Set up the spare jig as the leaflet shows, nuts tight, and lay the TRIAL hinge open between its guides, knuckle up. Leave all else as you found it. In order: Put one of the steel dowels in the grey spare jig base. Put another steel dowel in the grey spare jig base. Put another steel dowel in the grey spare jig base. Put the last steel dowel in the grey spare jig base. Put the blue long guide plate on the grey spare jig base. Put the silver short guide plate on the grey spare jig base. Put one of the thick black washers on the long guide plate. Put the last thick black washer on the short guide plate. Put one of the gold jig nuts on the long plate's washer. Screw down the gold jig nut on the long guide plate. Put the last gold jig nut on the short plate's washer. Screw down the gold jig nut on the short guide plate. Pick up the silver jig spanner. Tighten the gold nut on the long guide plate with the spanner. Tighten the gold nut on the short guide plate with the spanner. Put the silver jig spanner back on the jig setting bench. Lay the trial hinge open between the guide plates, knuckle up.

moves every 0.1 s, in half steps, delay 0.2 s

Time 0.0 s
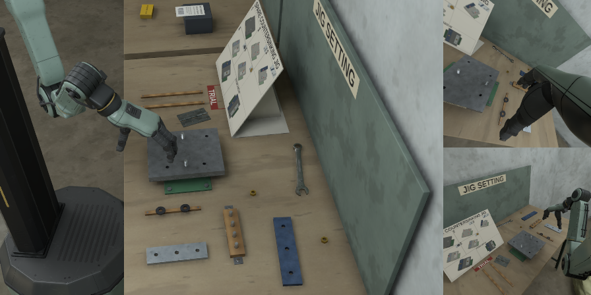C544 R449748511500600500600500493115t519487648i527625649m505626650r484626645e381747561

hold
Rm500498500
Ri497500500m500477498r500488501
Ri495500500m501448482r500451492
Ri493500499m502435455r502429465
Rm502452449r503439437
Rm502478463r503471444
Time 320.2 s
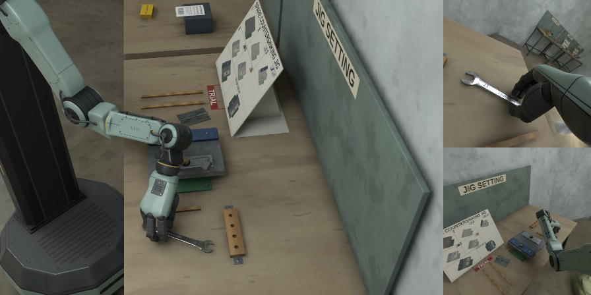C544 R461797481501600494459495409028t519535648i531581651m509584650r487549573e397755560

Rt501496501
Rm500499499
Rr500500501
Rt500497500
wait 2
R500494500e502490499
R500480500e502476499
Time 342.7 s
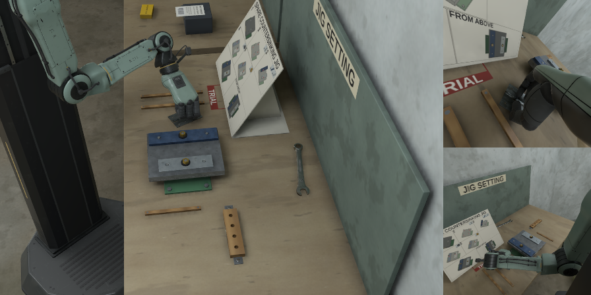C544 R470802604501600497555497416002t522540628i524571630m508553590r486548580e388740568

Rt500502500i500496500
Rt500503500i500496500
Rt500504500i500501500
hold
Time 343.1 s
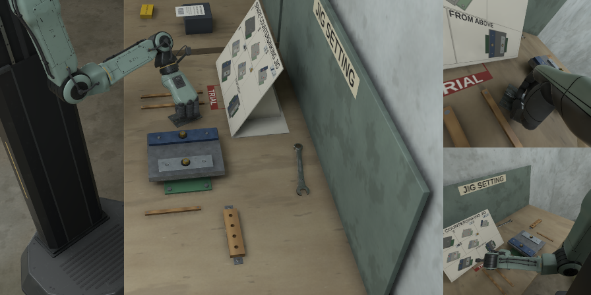C544 R470802604501600497555497416000t522543628i525567630m508553590r486548580e388740568

Rt500499500i500500501
Rt501501499i501497499m500500498r500500498
Rt501503498i501495498m500499496r500500496
Rt501505498i501494498
Rm500500496r500500496
Rm500500496r500500497
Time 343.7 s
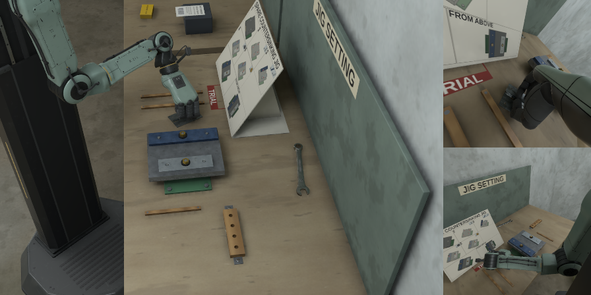C544 R469802604501600497555497416000t522545628i525567630m508552587r487549577e388740568

R500502500m500500496r500500497
Rm500500496r500500497
hold
Rm500500496r500501497
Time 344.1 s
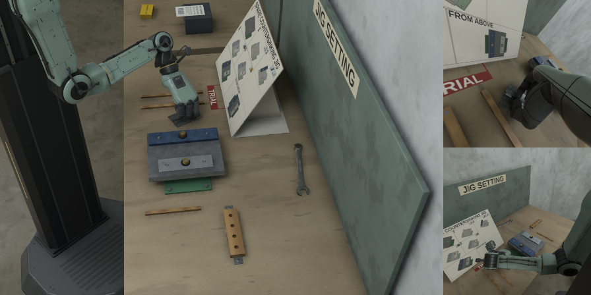C544 R470802604501600497555497416000t522545629i525566630m508552583r487549574e388740568

R500492500
R500480500m500500497r500501497
R500470497t501507497i501494497m500501498r500501497
R501464494500502500500
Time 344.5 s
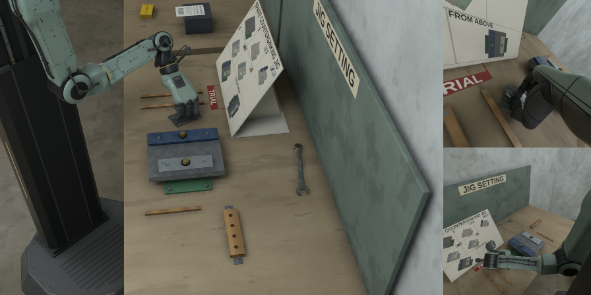C544 R470801604501600497555497416000t522544629i525566631m508552578r487550570e388740568

R503458482500504500500
R506450466500508500500m500501499r500502499
R507444452500512500500
R508442441500514500500
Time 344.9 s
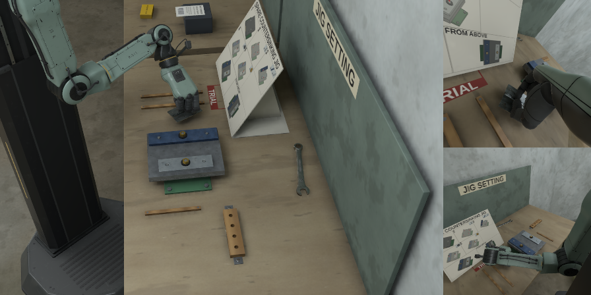C544 R470794602501600497554497416000t522545629i525566631m508553577r486550568e387740567

R509452430500516500500
R510466419500520500500
R511480410500522500500
R511490407500522500500
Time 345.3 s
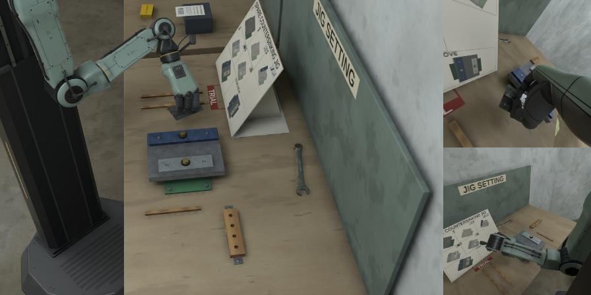C544 R472782590501600498545498411000t522545629i525566631m508554576r486552567e386740565

R510496406500522500500
R512498404500522500500
R510500406500522500500
R510502411500522500500
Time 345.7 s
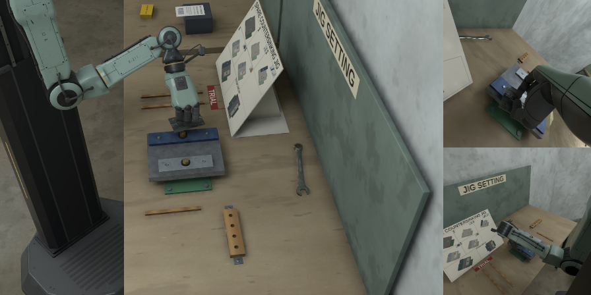C544 R474779566500600500527500404000t522545629i525566631m508554576r486552567e384740562

R507512434498516501500
R505524465497508500500
R501524486
R500512497
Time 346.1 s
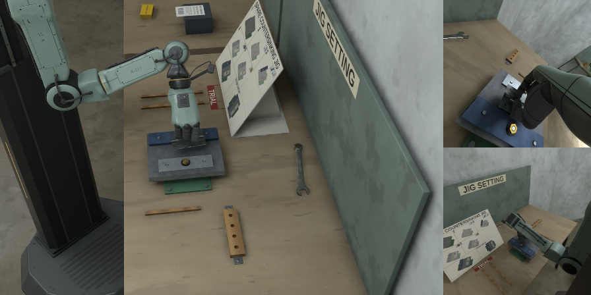C544 R476781550499600501514502401000t522545629i525566631m508554576r486552567e385740562

R500502500
hold
hold
R500506503497508503500
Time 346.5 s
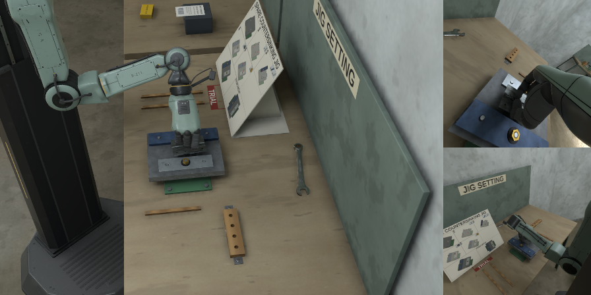C544 R476783549500600500513500401000t522545629i525566631m508554576r486552567e384740562

R498512504495514504500
R500514503495512504500
R500514503497508503500
R498512501
